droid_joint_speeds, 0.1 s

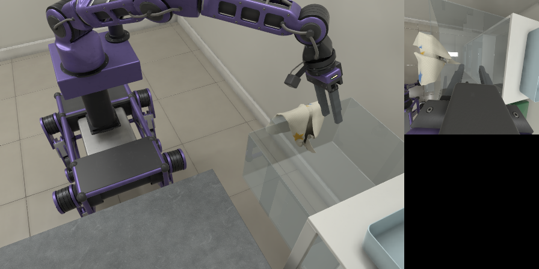R joints -34 62 23 36 -22 59 -42, 614 515 949, 31 28 -91, 95 -6 31, 36. Torso joints 53. Camera 1015 -22 1516, -62 28 -74, 42 91 0

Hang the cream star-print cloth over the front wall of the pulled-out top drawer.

[-0.02, -0.18, 0.02, -0.06, 0.04, 0.19, 0.00, 0.55, -0.001]
